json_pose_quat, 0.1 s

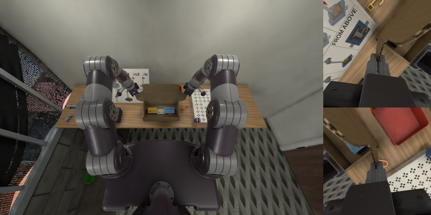R 529 -173 188, 11 22 -97, 90 -44 0, 2. L 528 181 185, 10 -22 -97, -89 -45 1, 6. Base. Head 0 60. Camera 10 0 906, 50 0 -87, 0 -100 0
{"right": {"position": [0.529, -0.173, 0.188], "rotation": [0.067, -0.843, -0.524, -0.106], "gripper": 0.002}, "left": {"position": [0.528, 0.181, 0.185], "rotation": [0.066, 0.845, -0.521, 0.102], "gripper": 0.006}, "base": [0.000, 0.000, 0.000], "head": [0.001, 1.048]}

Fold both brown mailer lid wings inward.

{"right": {"position": [0.522, -0.170, 0.188], "rotation": [0.060, -0.884, -0.452, -0.107], "gripper": 0.000}, "left": {"position": [0.522, 0.177, 0.184], "rotation": [0.058, 0.885, -0.450, 0.107], "gripper": 0.000}}
